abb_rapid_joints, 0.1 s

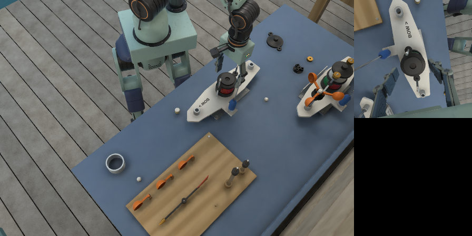R joints -38 8 0 129 0 43 102, 306 210 142, 0 0 -100, -91 -42 0, 84. Torso joints 378. Base. Camera 852 -168 1004, -45 15 -88, 31 95 0
MoveAbsJ [-37.5,7.9,-0.4,129.1,0.4,42.9,102.0], vmax, fine, tool0;
g_MoveTo 84.4;
Set_torso [378.0];
Set_base [0.0,0.0,0.0];

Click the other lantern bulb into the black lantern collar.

MoveAbsJ [-36.8,5.0,0.0,127.8,0.3,47.2,96.3], vmax, fine, tool0;
g_MoveTo 46.5;
